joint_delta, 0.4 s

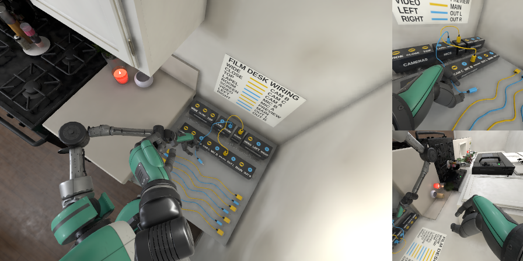R joints 151 -3 -50 44 102 -87 -53, 407 134 583, 70 24 -67, -32 95 1, 10, tips 15 29 125, 15 65 125, 6 44 74, -10 40 66, -21 39 60. L joints 120 69 -117 109 100 -25 48, 577 173 44, 0 -67 -74, -100 -1 1, 10, tips 15 -29 124, 15 -66 126, 6 -44 74, -10 -40 66, -21 -39 60. Torso joints 170. Base. Camera 355 17 1028, 29 22 -93, 77 -63 8

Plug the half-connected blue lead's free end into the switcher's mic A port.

R500501500501500500500499t500500500i499500500m500500499r500500500l500500500 L524484495521427493600500t500500500i500500500m500500500r500500500l501500499 B500500500
